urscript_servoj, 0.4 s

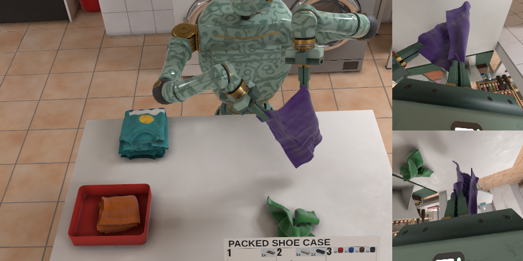R joints 98 16 -54 90 -124 98 146, 568 46 272, 19 65 -74, -96 27 -1, 3. L joints 140 34 -85 92 141 -125 76, 555 168 388, 46 1 -89, 39 90 21, 3. Torso joints 208. Base. Camera 1807 -70 1455, -71 -7 -71, -2 100 -8
servoj([1.7138, 0.2808, -0.9463, 1.5627, -2.1671, 1.7035, 2.5430]) # right
rq_move(248) # right
servoj([2.4475, 0.5967, -1.4803, 1.6018, 2.4584, -2.1740, 1.3264]) # left
rq_move(249) # left
set_torso([0.208])
set_base([0.000, 0.000, 0.0000])

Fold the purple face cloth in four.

servoj([1.8519, 0.2957, -1.0462, 1.4724, -2.1311, 1.8429, 2.3800]) # right
rq_move(249) # right
servoj([2.4000, 0.5572, -1.4653, 1.5677, 2.4948, -2.2420, 1.1354]) # left
rq_move(255) # left
set_base([0.000, 0.000, -0.0001])
